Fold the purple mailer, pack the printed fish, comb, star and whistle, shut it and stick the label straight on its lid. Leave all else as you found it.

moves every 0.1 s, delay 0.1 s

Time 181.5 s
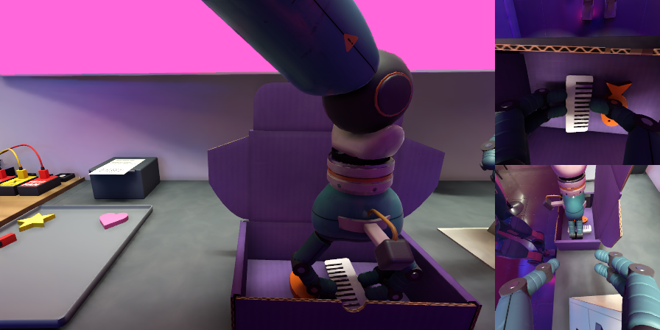C518 R575520309433574500501500600052t500464646i512533646m488534647e637466240 L532558311508600505400508505028t500524629i512479631m488479631e470458285 E500517

L499502499t500502500i500498500m500498500
L499498499t500504501i500497500m500497500
L499484500t500505501i500496500m500496500
L498468500t500509501i500492500m500492500
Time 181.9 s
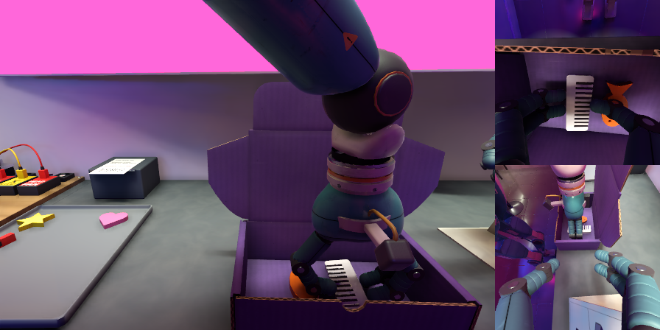C518 R575520309433574500501500600052t500464646i512533646m488534647e637465239 L531558310508600505400508505032t500526629i512477631m488477631e469458285 E500517

L492455500t500506501
L482453499t500503500
L464467499
L448484499m500499500
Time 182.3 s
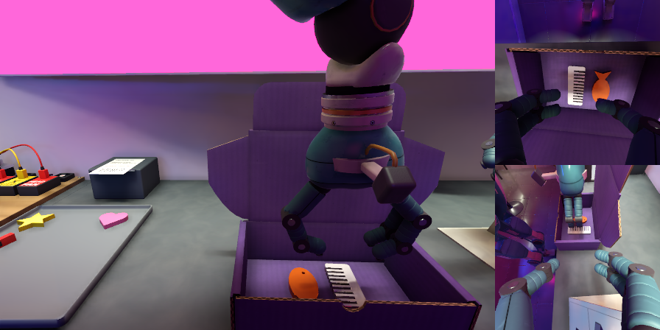C518 R575520310433574500501500600052t500464646i512533646m488534647e637465239 L528541310509599505401509505047t500533630i512470631m488470631e462445284 E500517

L440495499
L439498499
L440499501499499501500
L440500504499497501500
